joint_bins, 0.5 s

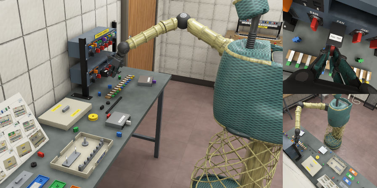R joints 111 27 55 84 -87 -54 56, 948 -119 994, 39 0 -92, 1 -100 0, 11. Torso joints 670. Base. Camera 83 1638 1851, 30 -83 -46, -93 -36 4

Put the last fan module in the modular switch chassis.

121 122 133 108 133 126 114 0 128 128 128 128
